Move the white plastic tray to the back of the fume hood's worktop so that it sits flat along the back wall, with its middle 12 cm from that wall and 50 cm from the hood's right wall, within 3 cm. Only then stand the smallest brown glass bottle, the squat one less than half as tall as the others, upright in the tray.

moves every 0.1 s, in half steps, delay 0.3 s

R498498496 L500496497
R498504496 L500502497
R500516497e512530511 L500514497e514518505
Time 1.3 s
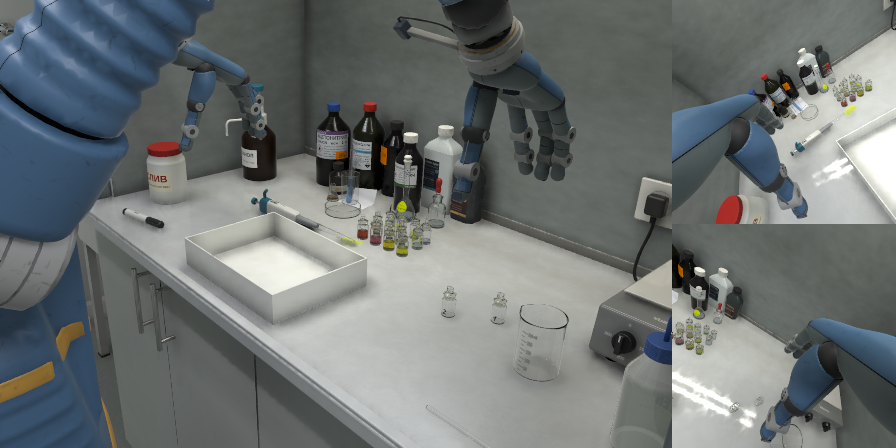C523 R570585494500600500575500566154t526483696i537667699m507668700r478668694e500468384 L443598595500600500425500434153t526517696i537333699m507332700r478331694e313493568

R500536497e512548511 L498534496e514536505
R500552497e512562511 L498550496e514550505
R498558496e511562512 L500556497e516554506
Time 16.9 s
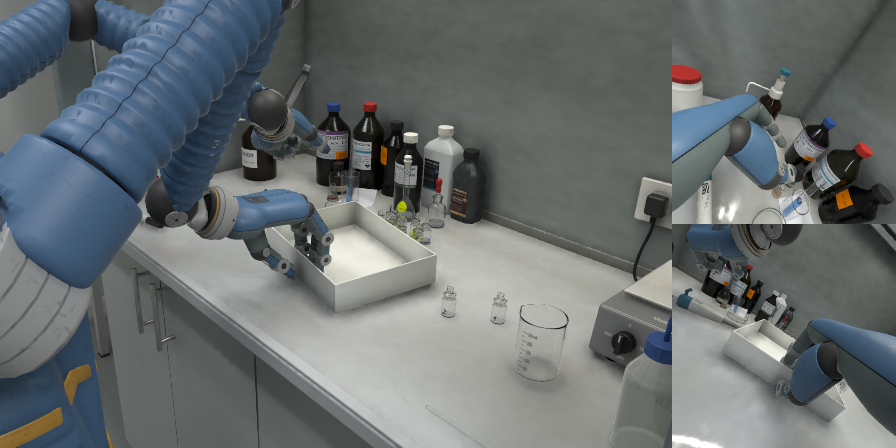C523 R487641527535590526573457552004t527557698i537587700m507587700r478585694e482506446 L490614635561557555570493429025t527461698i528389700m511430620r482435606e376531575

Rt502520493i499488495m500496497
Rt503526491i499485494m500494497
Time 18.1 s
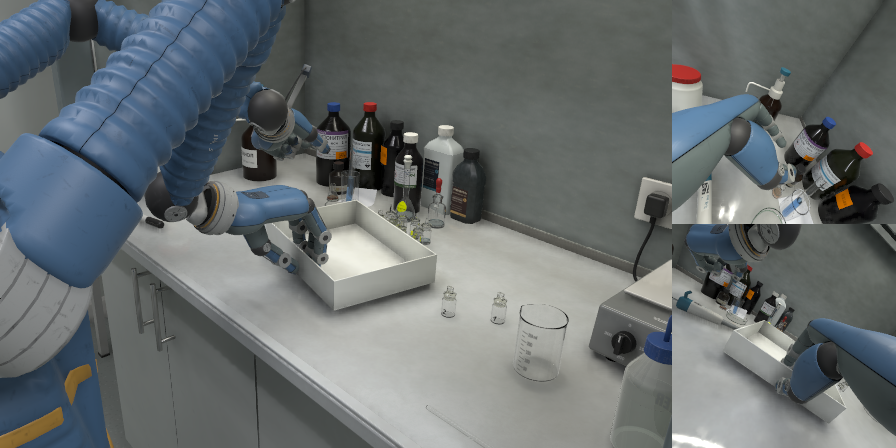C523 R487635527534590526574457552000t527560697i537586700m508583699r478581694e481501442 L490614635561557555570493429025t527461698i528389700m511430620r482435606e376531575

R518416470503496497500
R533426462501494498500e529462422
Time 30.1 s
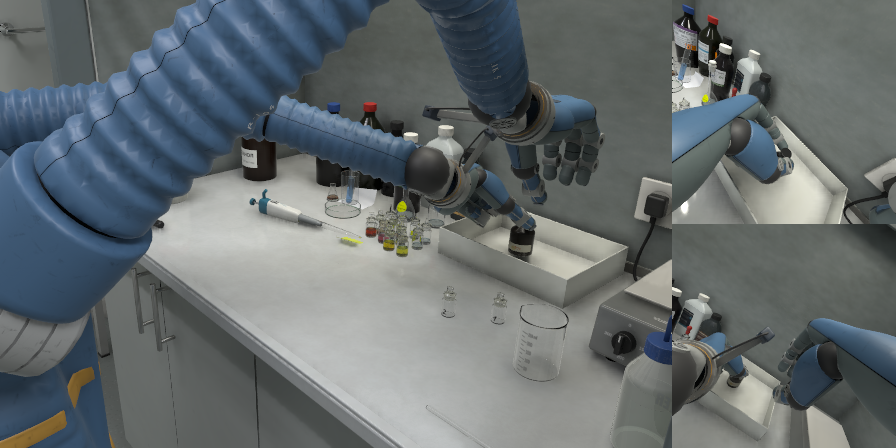C523 R596593510530590532561456566034t526545698i537605700m507605700r478605694e512493379 L600629551581558506512493401006t527447697i529401699m511428601r481431590e441565518

hold
hold
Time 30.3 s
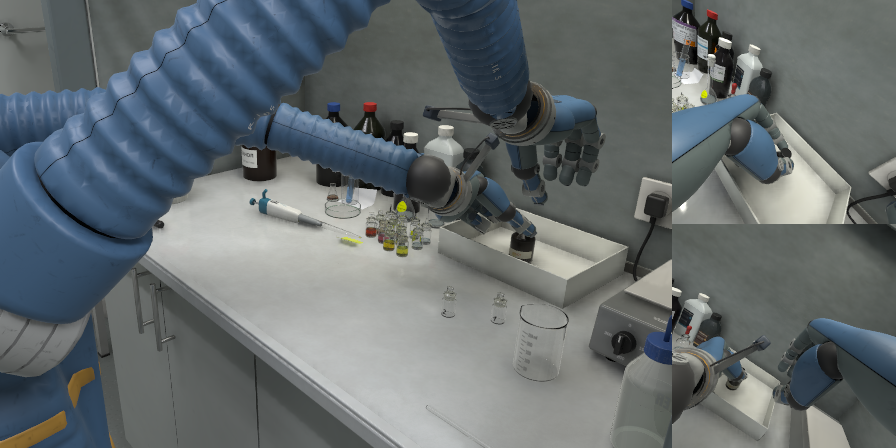C523 R596593510529590532561456566034t526545698i537605700m507605700r478605694e512493379 L600631551582558506512493401006t527447697i529401699m511428601r481431590e442566517

hold
Lt502486496i502515495
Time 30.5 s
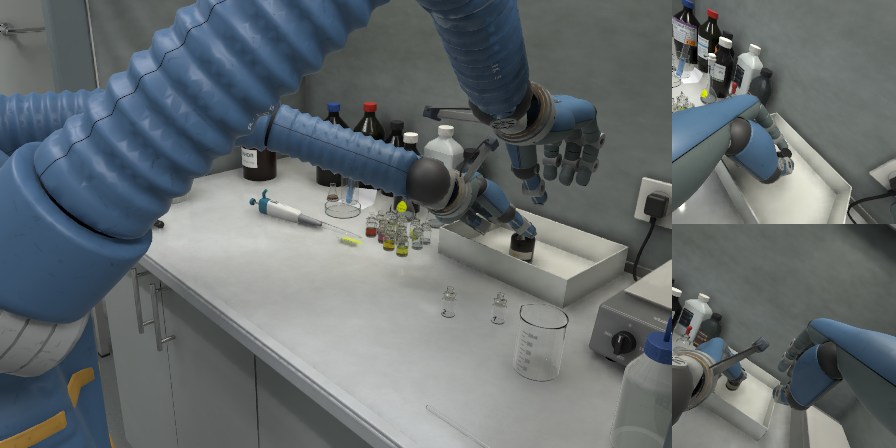C523 R596593510530590532561456566034t526545698i537605700m507605700r478605694e512493379 L600631551582558506512493401006t527447697i529401699m511428601r481431590e442566517

Lt501495499i501505499
Lt500501500i500499500
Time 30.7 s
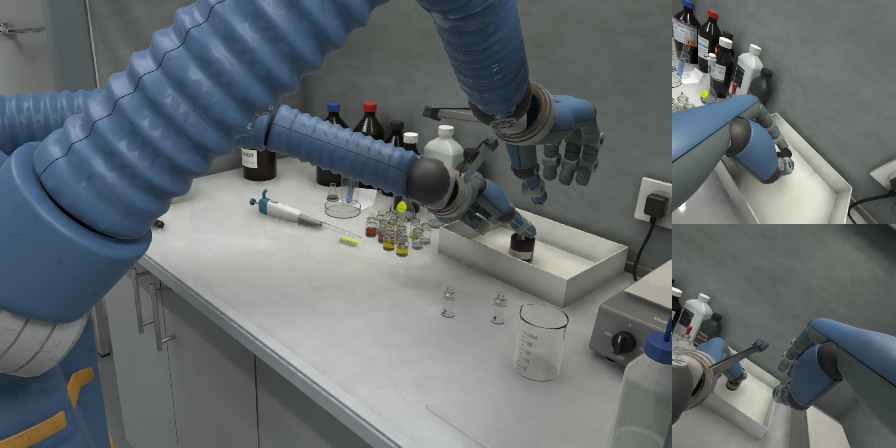C523 R596593510529590532561456566034t526545698i537605700m507605700r478605694e512493379 L600631551582558506512493401006t527447697i529401699m511428601r481431590e442566517

Lt500502500i500498500
Lt500503500i500497500
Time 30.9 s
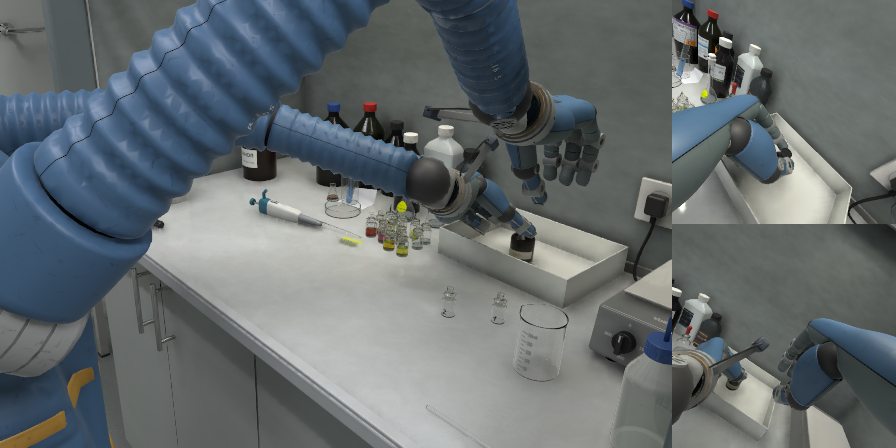C523 R596593510529590532561456566034t526545698i537605700m507605700r478605694e512493379 L600631551582558506512493401006t527447697i529401699m511428601r481431590e442566517

Lt500503500i499496500
Lt499510500i499493500m500501508r500503507
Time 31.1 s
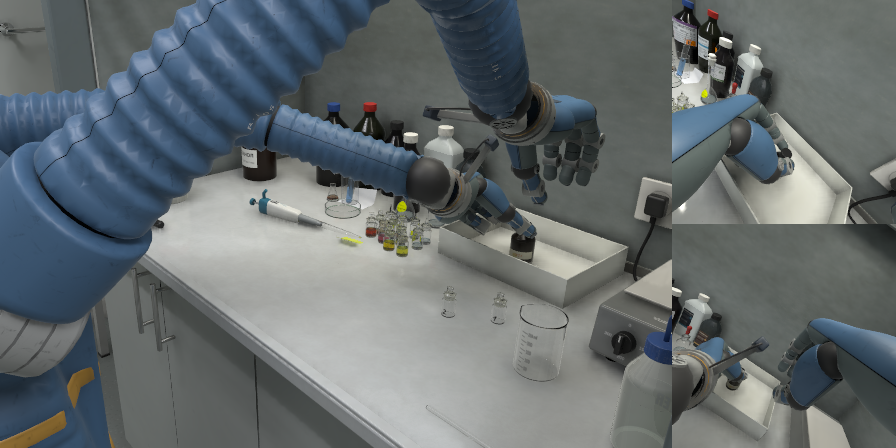C523 R596593510529590532561456566034t526545698i537605700m507605700r478605694e512493379 L600631551582558506512493401009t527449697i529400700m511428601r481431590e442566517

Lt499511500i499494500m500501507r500505510
Lt499508500m499501512r500504511
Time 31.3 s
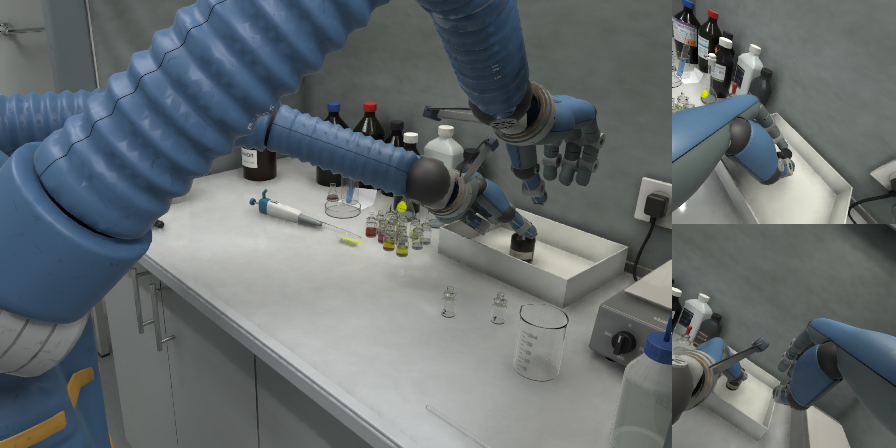C523 R596593510529590532561456566034t526545698i537605700m507605700r478605694e512493379 L600631551581558506512493401012t528451698i529398699m511428601r481431590e442567517

Lt500502500m499499507r500501509
L491494498m500498506
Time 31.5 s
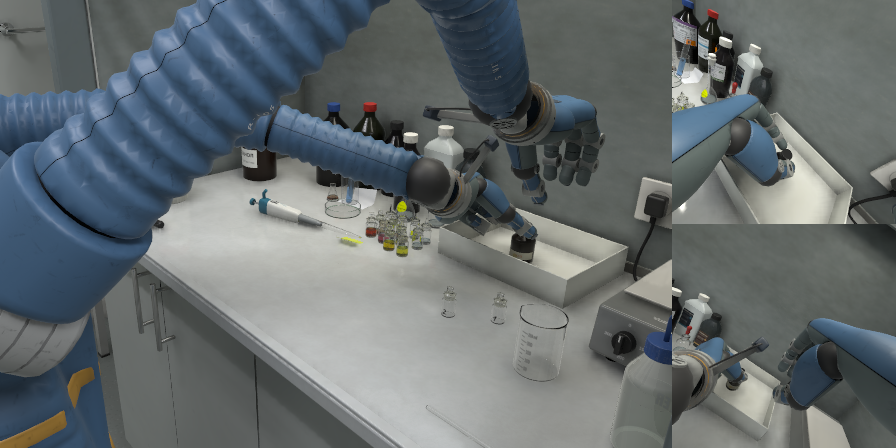C523 R596593510529590532561456566034t526545698i537605700m507605700r478605694e512493379 L600631552581558506512493401022t527459698i528392699m511430607r481435596e442567517

L483482498i499500500m500500504r500499504
L470470498m500500503
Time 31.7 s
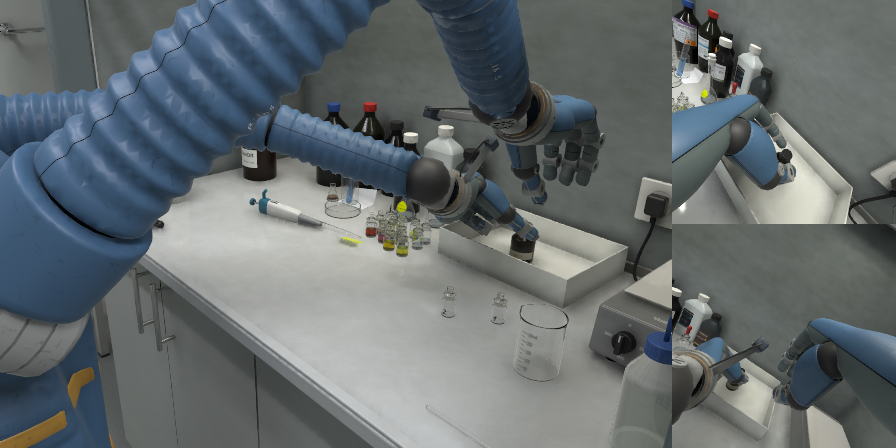C523 R596593510529590532561456566034t526545698i537605700m507605700r478605694e512493379 L600631552581558506512493401025t526461698i528391700m511430612r481436601e442567517

L454452497m500500503r500500501
L441444494m500500503e472448550
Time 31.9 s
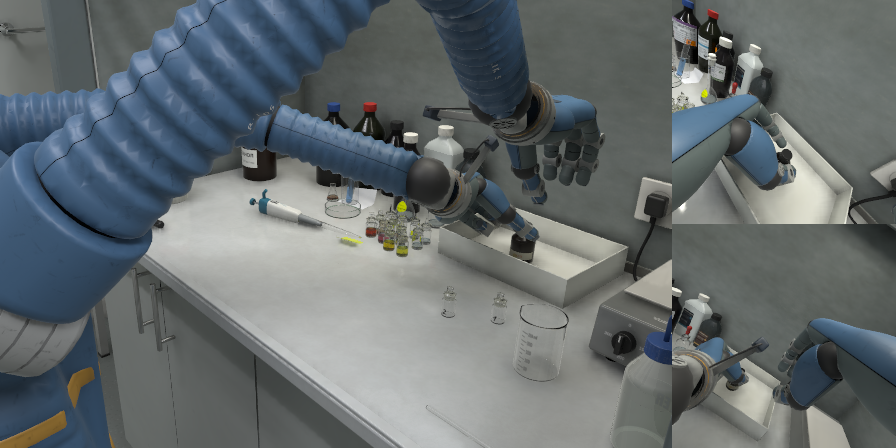C523 R596593510529590532561456566034t526545698i537605700m507605700r478605694e512493379 L600631551581558506512493401025t526461698i528390700m511429615r481436605e441565518

L427436492e460438561
L416434490
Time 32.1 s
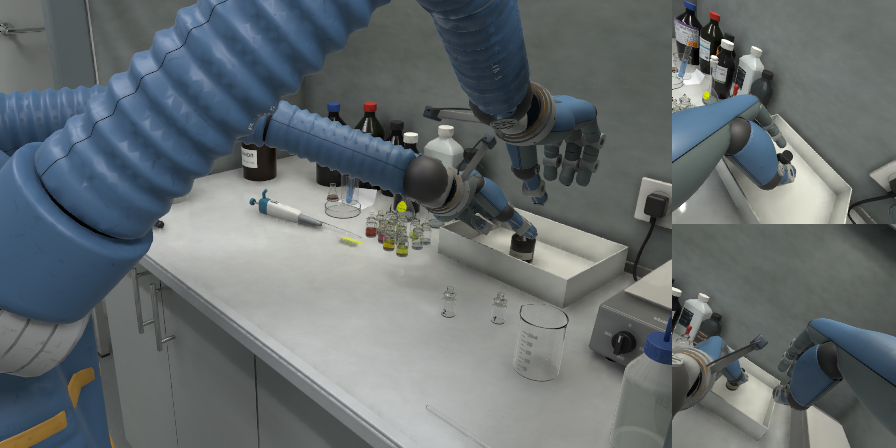C523 R596593510529590532561456566034t526545698i537605700m507605700r478605694e512493379 L597628551582557507513494401025t526461698i527390700m511429617r481435606e439560523

L407434490
L403436489
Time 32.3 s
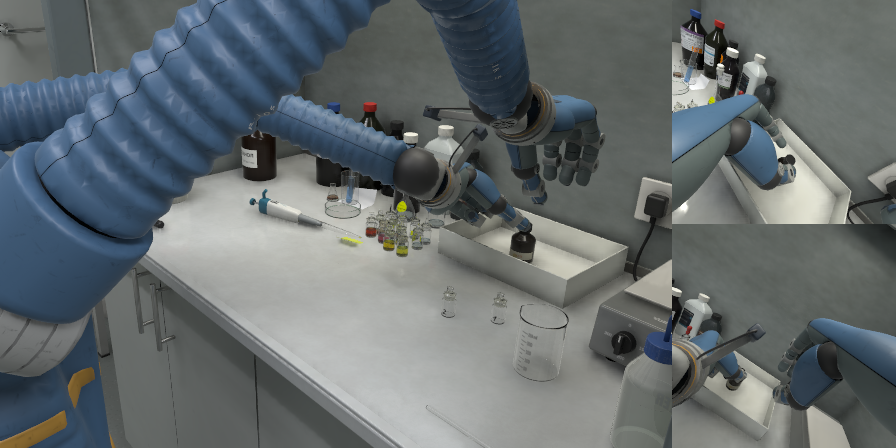C523 R596593510529590532561456566034t526545698i537605700m507605700r478605694e512493379 L590621551582557507513494401025t526461698i527390700m511430619r481435606e435552529

L400436489
L400438487
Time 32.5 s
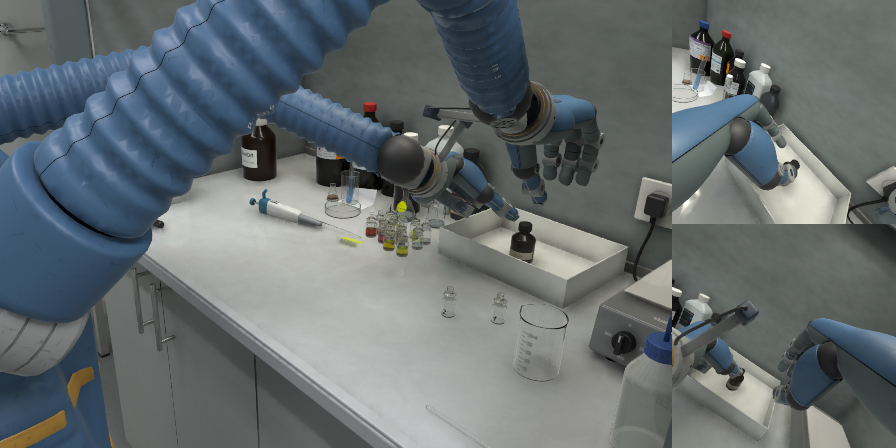C523 R596593510529590532561456566034t526545698i537605700m507605700r478605694e512493379 L582615550582556507513494401025t526461698i527390700m511430619r481435606e429544535

L404440488
L414444489
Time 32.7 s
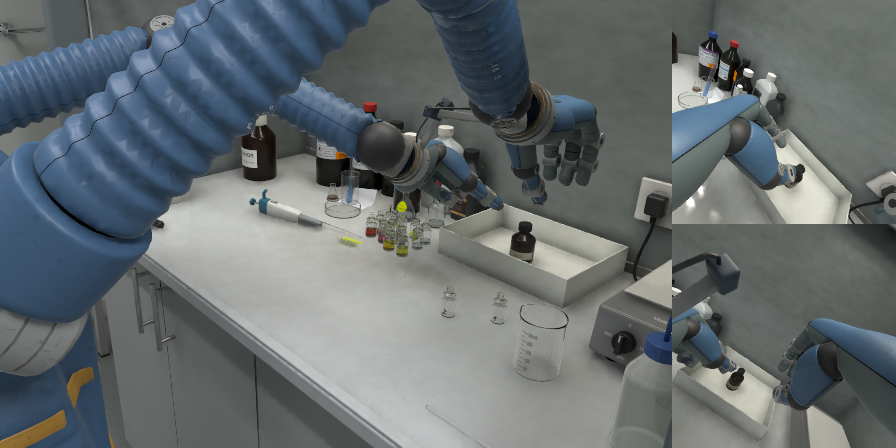C523 R596593510529590532561456566034t526545698i537605700m507605700r478605694e512493379 L573610549582556507513494401025t526461698i527390700m511430619r481435606e423536540

L432456493
L451468495
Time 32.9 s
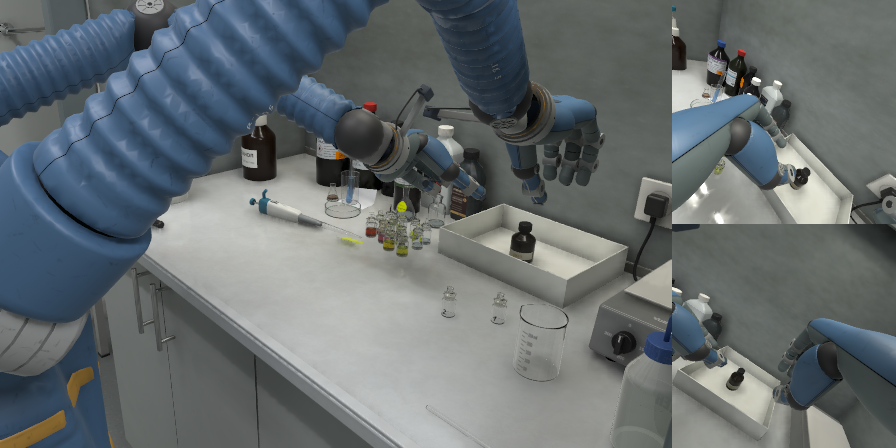C523 R596593510529590532561456566034t526545698i537605700m507605700r478605694e512493379 L566606548582556507513494401025t526461698i527390700m511430619r481435606e417530544

L473484497
hold
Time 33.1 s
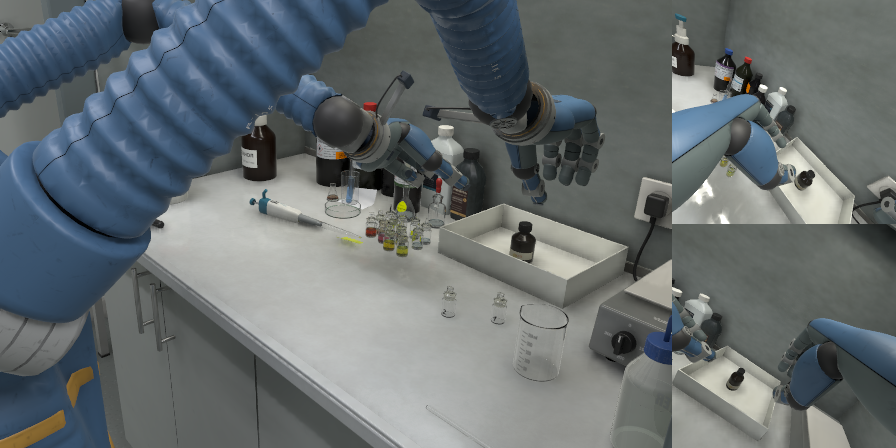C523 R595593510529590532561456566034t526545698i537605700m507605700r478605694e512493379 L559601547582556507512494401025t526461698i527390700m511430619r481435606e412525547

hold
L496496499
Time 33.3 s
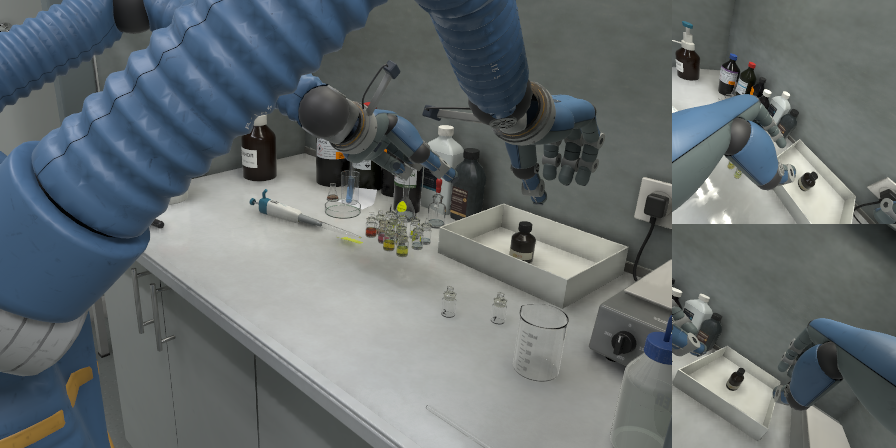C523 R595593510529590532561456566034t526545698i537605700m507605700r478605694e512494379 L555599547582557506512493401025t526461698i527390700m511430619r481435606e410523548

hold
hold
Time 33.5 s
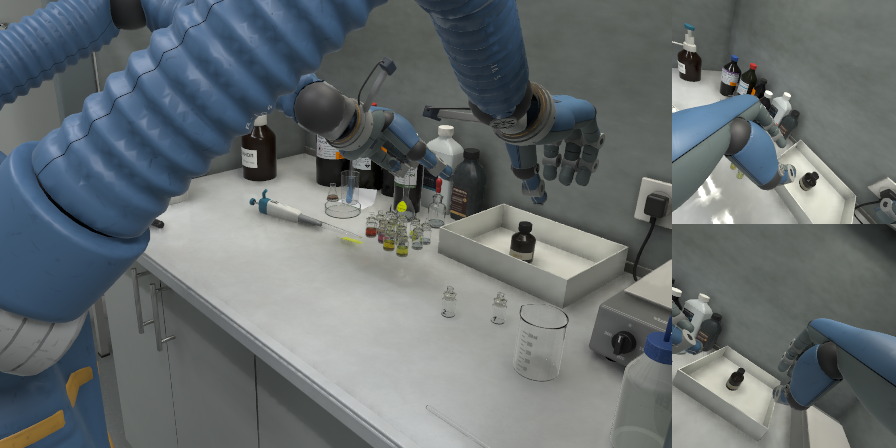C523 R596593510529590532561456566034t526545698i537605700m507605700r478605694e512494379 L554598547582557506512493401025t526461698i527390700m511430619r481435606e410522548

hold
hold
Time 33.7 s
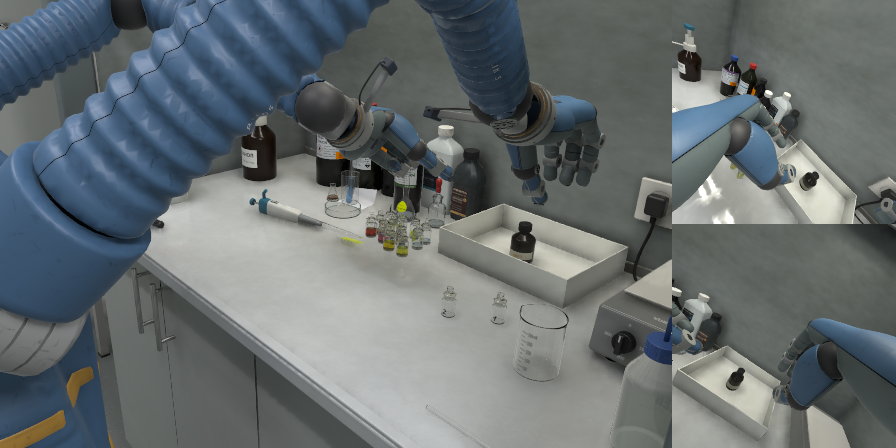C523 R596593510529590532561456566034t526545698i537605700m507605700r478605694e512494379 L554598547582558506512493401025t526461698i527390700m511430619r481435606e410522548

hold
hold
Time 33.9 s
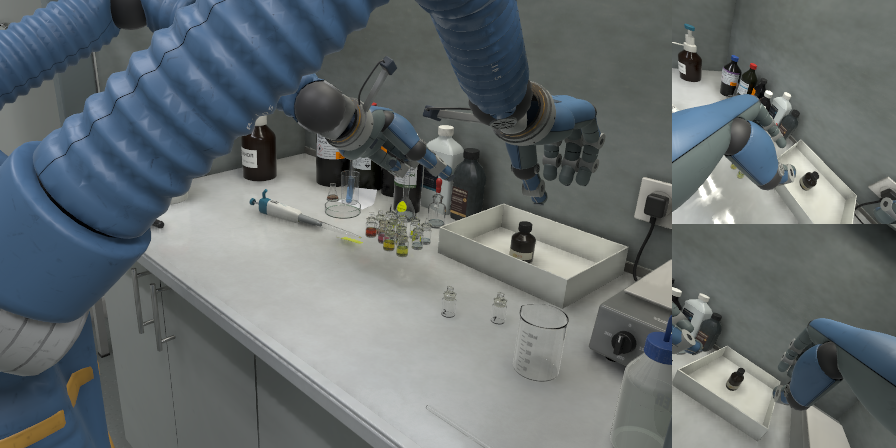C523 R596593510530590532561456566034t526545698i537605700m507605700r478605694e512493379 L554598546582558506512493401025t526461698i527390700m511430619r481435606e410522548

hold
hold
